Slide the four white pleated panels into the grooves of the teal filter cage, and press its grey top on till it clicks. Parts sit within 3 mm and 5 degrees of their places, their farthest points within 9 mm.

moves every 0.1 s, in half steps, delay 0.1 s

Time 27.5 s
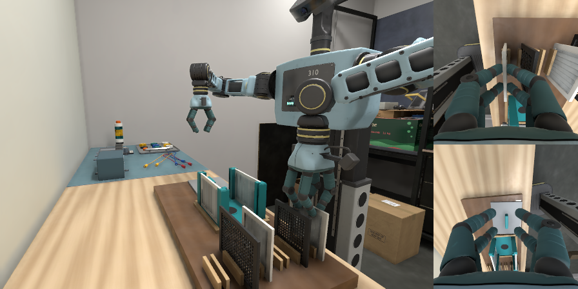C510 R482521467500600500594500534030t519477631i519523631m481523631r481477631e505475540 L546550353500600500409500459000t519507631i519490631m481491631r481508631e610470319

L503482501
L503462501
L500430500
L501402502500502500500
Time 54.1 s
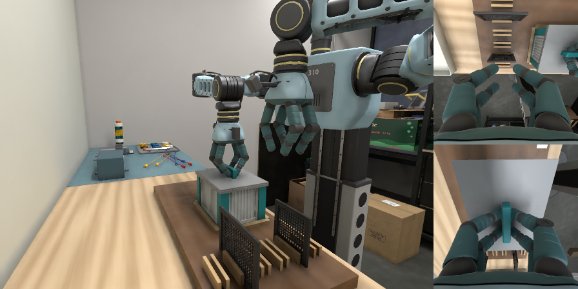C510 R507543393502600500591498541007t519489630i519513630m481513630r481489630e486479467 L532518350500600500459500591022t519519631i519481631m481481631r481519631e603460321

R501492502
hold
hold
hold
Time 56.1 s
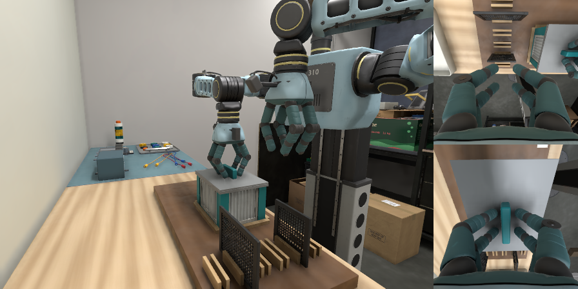C510 R507543393502600499591499541029t519478630i519524631m481524631r481478631e486479467 L532518350500600500459500591022t519519631i519481631m481481631r481519631e603460321

Rt500497501i500499500m500499500r500499500
Rt500504500i500491499m500492498r500510499
Rt500511498i500483496m500483495r500520496
Rt500515495i500477492m500477491r500526492
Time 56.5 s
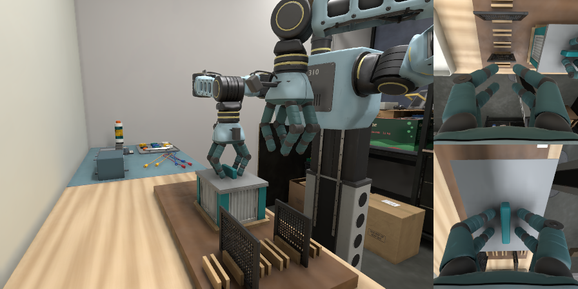C510 R507543393502600499591499541032t519477630i519525631m481523631r481473630e486479466 L532518350500600500458500591022t519519631i519481631m481481631r481519631e603460321

Rt500496501i500504501m500506501r500497501
R499486503t500489503i500512503m500513503r500489503
R499460503t500488504i500514504m500515504r500487504
R499430512t500494501i500507502m500507502r500493502
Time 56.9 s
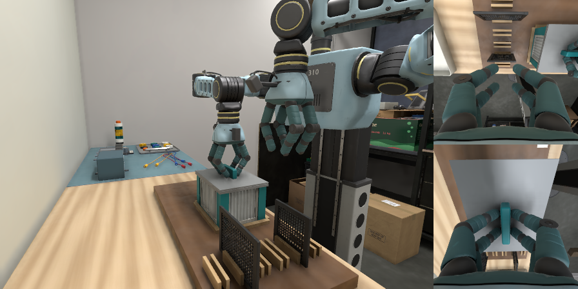C510 R507543393502600499591499541023t519480630i519519630m481518629r481482630e486479467 L532518350500600500459500591022t519519631i519481631m481481631r481519631e603460321

R501402526t500499500i500502501m500501501r500498501
R498390549t500502500i500499500
R499394575t500502500m500499500
R496414585
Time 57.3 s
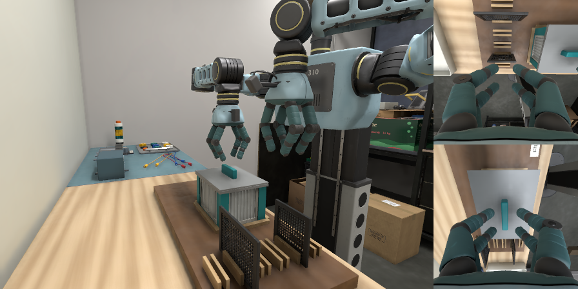C510 R506529396502600499591499541034t519475631i519525631m481525632r481475631e485473471 L532518350500600500459500591022t519519631i519481631m481481631r481519631e603460321

R495436577
R496460554
hold
R501492513
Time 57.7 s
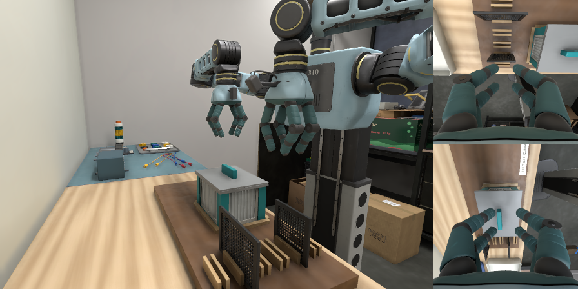C510 R505517408501600498591499541032t519476632i519524631m481524632r481476632e483468482 L532518351500600500458500591022t519519631i519481631m481481631r481519631e603460321

hold
hold
hold
hold
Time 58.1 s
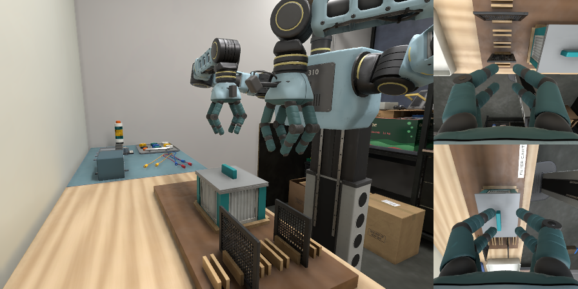C510 R505516409502600499591499541032t519476632i519524631m481524632r481476632e483467483 L532518350500600500459500591022t519519631i519481631m481481631r481519631e603460321

hold
hold
hold
hold
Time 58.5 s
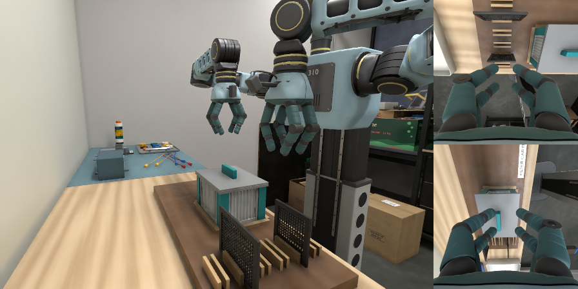C510 R505516409502600499591499541032t519476632i519524631m481524632r481476632e483467483 L532518350500600500459500591022t519519631i519481631m481481631r481519631e603460321

hold
hold
hold
hold
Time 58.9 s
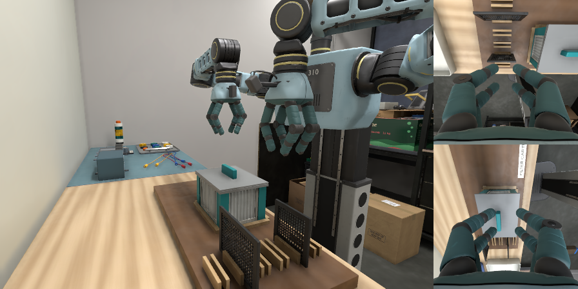C510 R505516409502600499591499541032t519476632i519524631m481524632r481476632e483467483 L532518350500600500459500591022t519519631i519481631m481481631r481519631e603460321

done
